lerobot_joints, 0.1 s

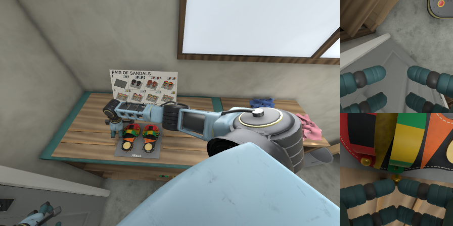R joints 50 3 -57 46 48 -70 -115, 572 -35 911, 11 18 -98, -85 53 1, 2, tips 19 -9 109, 19 9 109, -19 6 108, -19 -5 109. L joints -19 8 13 128 13 -101 -6, 343 316 961, 17 0 -98, -98 0 -17, 22, tips 19 19 109, 19 -19 109, -19 -19 109, -19 19 109. Torso joints 873. Base. Head -40 53. Camera 110 -47 1565, 46 -39 -80, -64 -77 0
{"right_j1.pos": 50.4, "right_j2.pos": 3.0, "right_j3.pos": -56.7, "right_j4.pos": 45.5, "right_j5.pos": 47.5, "right_j6.pos": -69.6, "right_j7.pos": -114.8, "right_grip.pos": 2, "right_thumb_x.pos": 18.6, "right_thumb_y.pos": -8.8, "right_thumb_z.pos": 108.7, "right_index_x.pos": 18.6, "right_index_y.pos": 9.1, "right_index_z.pos": 108.6, "right_middle_x.pos": -18.6, "right_middle_y.pos": 5.5, "right_middle_z.pos": 108.5, "right_ring_x.pos": -18.6, "right_ring_y.pos": -5.3, "right_ring_z.pos": 108.5, "left_j1.pos": -18.6, "left_j2.pos": 8.0, "left_j3.pos": 13.0, "left_j4.pos": 128.1, "left_j5.pos": 13.2, "left_j6.pos": -100.9, "left_j7.pos": -5.6, "left_grip.pos": 19, "left_thumb_x.pos": 18.6, "left_thumb_y.pos": 18.9, "left_thumb_z.pos": 109.1, "left_index_x.pos": 18.6, "left_index_y.pos": -18.8, "left_index_z.pos": 108.9, "left_middle_x.pos": -18.6, "left_middle_y.pos": -18.5, "left_middle_z.pos": 108.6, "left_ring_x.pos": -18.6, "left_ring_y.pos": 18.6, "left_ring_z.pos": 108.6, "t1.pos": 873.1, "forward.pos": 0.0, "left.pos": 0.0, "turn_left.pos": 0.0, "pan.pos": -39.9, "tilt.pos": 53.0}

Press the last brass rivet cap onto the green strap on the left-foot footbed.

{"right_j1.pos": 50.3, "right_j2.pos": 3.3, "right_j3.pos": -56.7, "right_j4.pos": 45.8, "right_j5.pos": 47.5, "right_j6.pos": -69.6, "right_j7.pos": -114.6, "right_grip.pos": 0, "right_thumb_x.pos": 18.6, "right_thumb_y.pos": -5.8, "right_thumb_z.pos": 106.8, "right_index_x.pos": 18.6, "right_index_y.pos": 5.1, "right_index_z.pos": 105.5, "right_middle_x.pos": -18.6, "right_middle_y.pos": 1.4, "right_middle_z.pos": 105.4, "right_ring_x.pos": -18.6, "right_ring_y.pos": -1.2, "right_ring_z.pos": 105.5, "left_j1.pos": -18.5, "left_j2.pos": 8.0, "left_j3.pos": 13.0, "left_j4.pos": 128.1, "left_j5.pos": 13.2, "left_j6.pos": -100.9, "left_j7.pos": -5.6, "left_grip.pos": 19, "left_thumb_x.pos": 18.6, "left_thumb_y.pos": 18.9, "left_thumb_z.pos": 109.0, "left_index_x.pos": 18.6, "left_index_y.pos": -19.4, "left_index_z.pos": 108.7, "left_middle_x.pos": -18.6, "left_middle_y.pos": -18.2, "left_middle_z.pos": 108.5, "left_ring_x.pos": -18.6, "left_ring_y.pos": 18.2, "left_ring_z.pos": 108.5, "t1.pos": 873.1, "forward.pos": 0.0, "left.pos": 0.0, "turn_left.pos": 0.0, "pan.pos": -39.8, "tilt.pos": 53.0}
